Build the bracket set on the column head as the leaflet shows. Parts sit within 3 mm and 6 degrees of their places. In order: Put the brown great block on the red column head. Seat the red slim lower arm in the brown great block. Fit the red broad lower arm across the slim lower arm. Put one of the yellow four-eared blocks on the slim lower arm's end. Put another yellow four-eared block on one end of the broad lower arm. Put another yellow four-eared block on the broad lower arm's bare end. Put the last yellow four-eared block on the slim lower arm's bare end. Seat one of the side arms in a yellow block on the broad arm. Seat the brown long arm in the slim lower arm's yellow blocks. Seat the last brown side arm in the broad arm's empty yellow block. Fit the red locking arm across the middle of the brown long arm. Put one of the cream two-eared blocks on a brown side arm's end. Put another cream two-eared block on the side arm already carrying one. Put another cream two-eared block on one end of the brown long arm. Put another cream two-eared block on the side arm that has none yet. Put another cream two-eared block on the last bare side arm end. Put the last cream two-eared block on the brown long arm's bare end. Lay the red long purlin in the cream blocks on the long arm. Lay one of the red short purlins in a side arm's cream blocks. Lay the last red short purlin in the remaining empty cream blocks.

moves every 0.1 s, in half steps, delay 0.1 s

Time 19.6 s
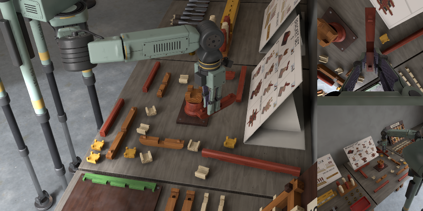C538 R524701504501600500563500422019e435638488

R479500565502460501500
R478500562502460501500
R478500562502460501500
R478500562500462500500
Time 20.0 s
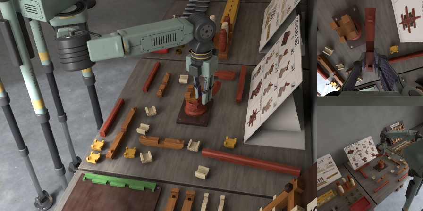C538 R520701517500600500583500444019e434638487

R478500562500462500500
R481502555502466501500
R486504544502472501500
R491510527502482501500
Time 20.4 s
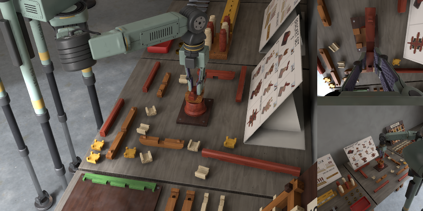C538 R515702529500600500595500468019e435639488

R495514513500492500500
R498510504
hold
hold
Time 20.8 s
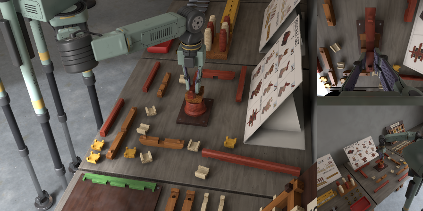C538 R514704532500600500596500474019e436639487

R498504499
R498510499
R498516499
R500516500
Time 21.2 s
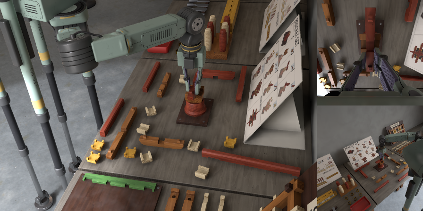C538 R514706532500600500596500473019e436640487

R500518500
R500516500
R500510500
hold
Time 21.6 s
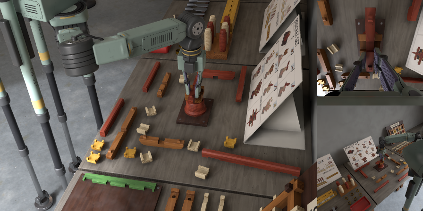C538 R514709532500600500596500473019e436642487

hold
R500504500500498500511
hold
hold
hold
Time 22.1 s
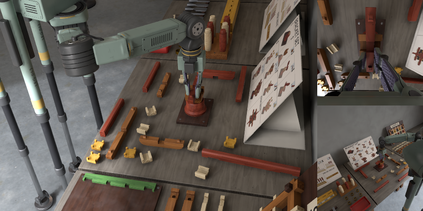C538 R514709532500600500597500474026e436642487

hold
hold
R500490500
R499470502500502500500
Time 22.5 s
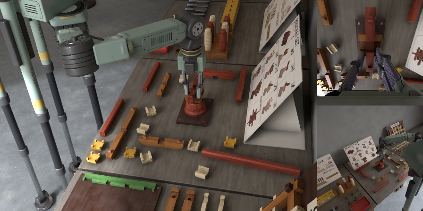C538 R514708532500600500597500474030e436641487

R502458510500508500500
R506462522500516500500
R510474537500526500508e528490512
R516488546500534500500e538512507
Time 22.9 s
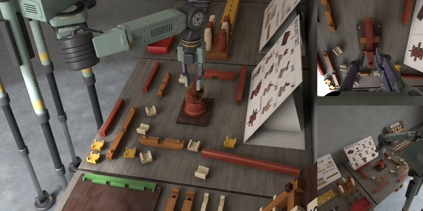C538 R515701536500600500593500463031e438638489

R517496553500538500500e545508512
R516500555500540500500
R515500556500540500500
R516500555500538500500e544504519
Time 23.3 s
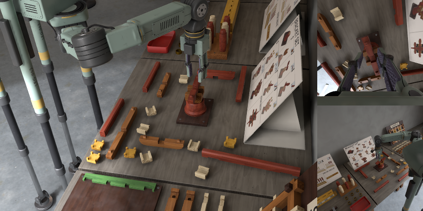C538 R518700546500600500581500441038e445638491

R516500555500540500500e548518516
R516502555500540500500
R516504555500540500500
R515508556501540498500
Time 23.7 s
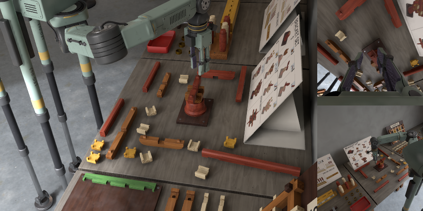C538 R522701559500600499558499418038e457638497

R516514555501540498500
R516518555502538501500e540502528
R516524555502538501500e546528524
R516528555500540500500e547536522
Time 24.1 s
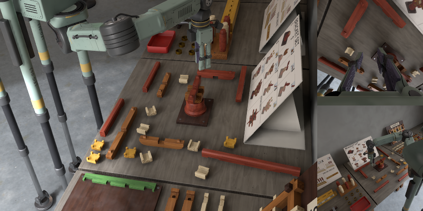C538 R525704571500600500532500405038e466639503

R516530555501540498500e544518529
R517528553501538498500e540506534
R516530555500540500500e540502539
R514530554500540500500
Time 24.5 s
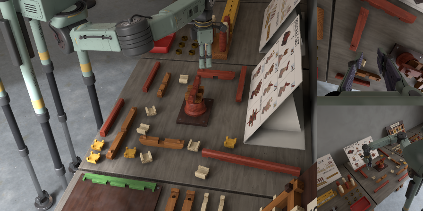C538 R529711583500600500503500400038e475642510

R514530554501538498500
R514532549501536498500
R513532542500530500500
R510532528500520500500
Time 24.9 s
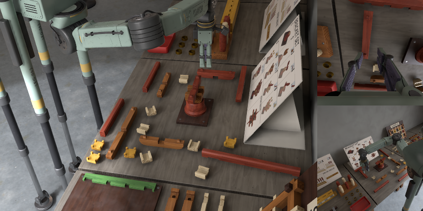C538 R532718593500600500477500403038e483643519

R504524517500512500500
hold
R500502500
hold
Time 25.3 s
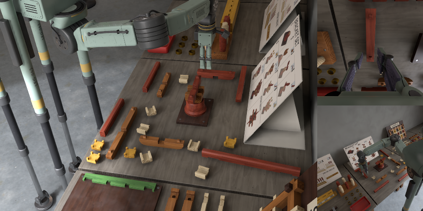C538 R532721595500600500472500404038e485644521

hold
R500512500
R500524500
R500534500
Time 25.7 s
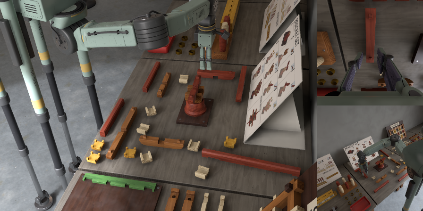C538 R532722595500600500472500404038e485645520

R500536500501500498500
R500530500
R500520500
hold
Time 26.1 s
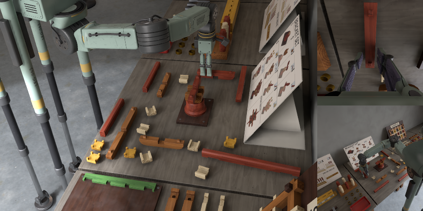C538 R532730595500600500472500404038e486648520

R500502500
R500500500500500500462
hold
hold
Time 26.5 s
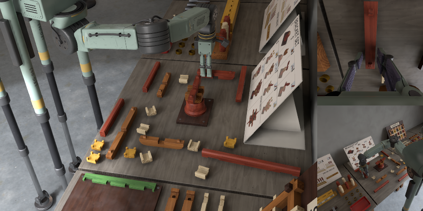C538 R532730595500600500472500404036e486649520

hold
hold
hold
hold
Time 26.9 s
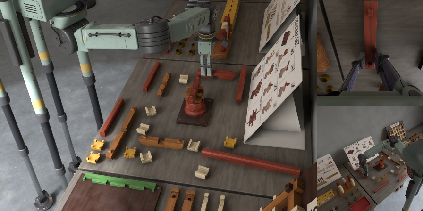C538 R532730595500600500472500404026e486649520

hold
hold
hold
R499488497
R497474492
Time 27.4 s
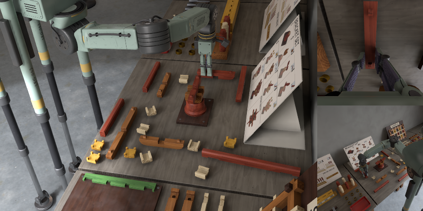C538 R532729595500600500472500404025e485648520

R490454476
R480440459
R473428441
R470424433
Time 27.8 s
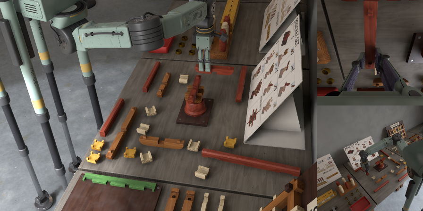C538 R529719589501600500472500404025e481644516

R467422430499498502500e437472449
R466422425e437500443
R462432419e432508441
R460446414
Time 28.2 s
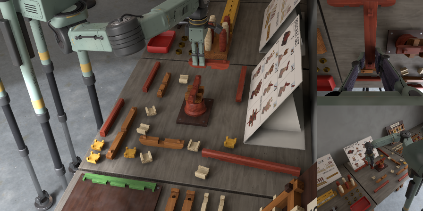C538 R523703574501600500473501404025e467638504

R457460406499498502500
R456476403
R457490406
R461502416
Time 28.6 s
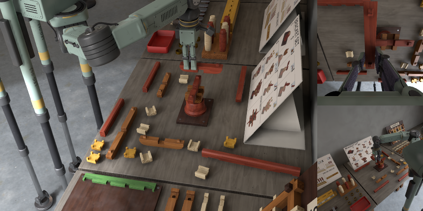C538 R512695552501600500474500404025e445638491

R470510433
R480514455
R489522474
R494526489500498500500
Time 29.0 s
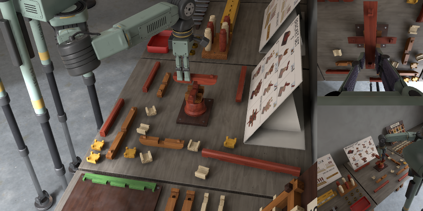C538 R508698541500600500473500404025e436641487

R498516495
hold
R500500500
hold
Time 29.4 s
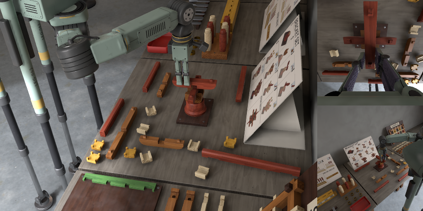C538 R507701540500600500474500403025e435643486

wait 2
R500502500
R499508502498502499500
R499512502
R500514500
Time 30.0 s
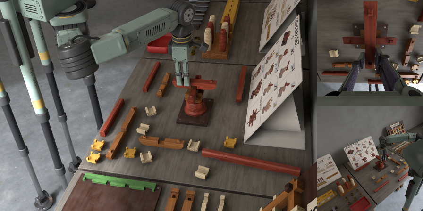C538 R507702541500600499473500404025e435643486

R500516500
R500516500
R500514500
R500514500
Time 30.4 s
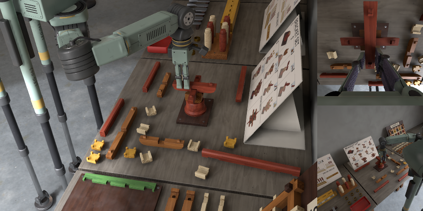C538 R507705540500600499473499404025e435644486

R500516500
R500514500
R500508500
hold
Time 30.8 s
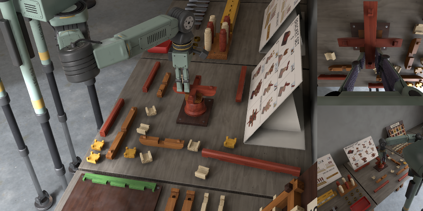C538 R507708540500600499474499404025e436645485

hold
R500502500500500500510
hold
hold
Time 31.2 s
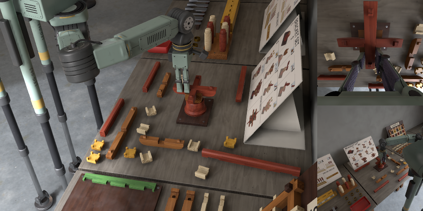C538 R507709540501600499474500404029e436645485

hold
R500490500e502502501
R500474500
R489462489
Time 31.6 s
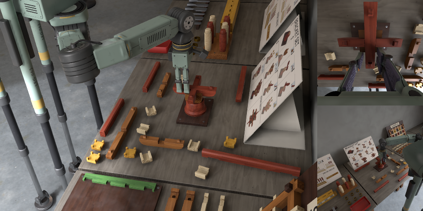C538 R507706541501600499474500404036e435645485

R472460469500498500500
R453470448502496501510
R440486431502496501500
R431498426500496500500
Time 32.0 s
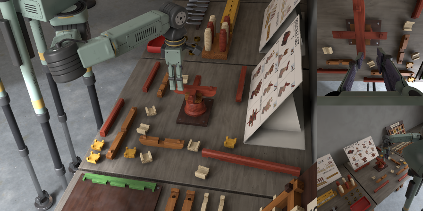C538 R498700530501600500475500403039e421644483

R427504421499496502500
R429512422499496502500
R429524420499496502500e397536502
R431534426499494502500e408544507
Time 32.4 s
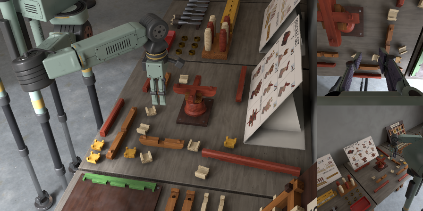C538 R485702516501600500478500402045e404648482

R434542429e412542513
R438550431500496500500
R439554433500496500500
R441556434499496502500
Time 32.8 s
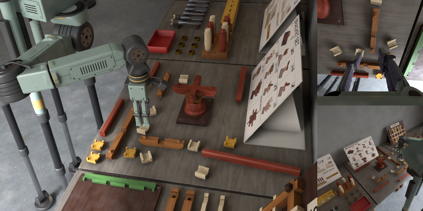C538 R470713499501600501482501402046e380660486

R445552440
R454544450498498499500
R465532464498498499500
R481518479
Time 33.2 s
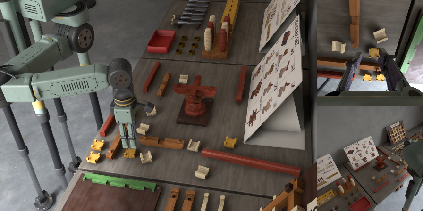C538 R460722488501600500484500401046e369665491

R493506491
hold
R500500500
hold
R499508502
